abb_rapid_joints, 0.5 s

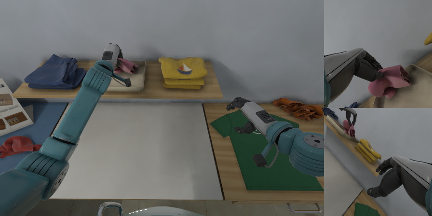R joints 61 81 -97 139 161 45 -85, 401 -250 377, 48 13 -87, 83 23 50, 59, tips 15 10 124, 21 84 125, 4 84 125. L joints 33 13 -23 89 -16 -37 37, 668 180 443, 74 -1 -67, -67 1 -74, 3, tips 13 -36 125, 20 -54 125, 5 -55 127. Torso joints 540. Base. Head 0 50. Camera 94 0 793, 65 0 -76, 0 -100 0
T_ROB_R: MoveAbsJ [60.5,81.3,-96.6,139.1,161.4,45.0,-85.0], vmax, fine, tool0;
T_ROB_R: g_MoveTo 59.3;
T_ROB_R: Set_thumb [15.1,9.7,124.2];
T_ROB_R: Set_index [21.5,83.7,125.1];
T_ROB_R: Set_middle [3.8,84.4,125.4];
T_ROB_L: MoveAbsJ [33.4,13.0,-22.9,89.2,-16.0,-37.0,36.8], vmax, fine, tool0;
T_ROB_L: g_MoveTo 3.2;
T_ROB_L: Set_thumb [13.1,-35.9,124.9];
T_ROB_L: Set_index [19.9,-53.7,125.4];
T_ROB_L: Set_middle [4.8,-54.6,126.7];
Set_torso [539.6];
Set_base [0.0,0.0,0.0];
Set_head [0.0,49.7];

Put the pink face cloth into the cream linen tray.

T_ROB_R: g_MoveTo 59.7;
T_ROB_R: Set_thumb [15.1,9.6,124.2];
T_ROB_R: Set_index [21.4,83.9,125.1];
T_ROB_R: Set_middle [3.9,84.7,125.4];
T_ROB_L: MoveAbsJ [29.9,14.0,-22.5,95.2,-16.1,-39.3,36.5], vmax, fine, tool0;
T_ROB_L: g_MoveTo 0.0;
T_ROB_L: Set_thumb [18.1,-66.1,111.5];
T_ROB_L: Set_index [19.4,-36.7,118.2];
T_ROB_L: Set_middle [5.0,-42.2,120.3];
Set_head [-0.1,49.5];
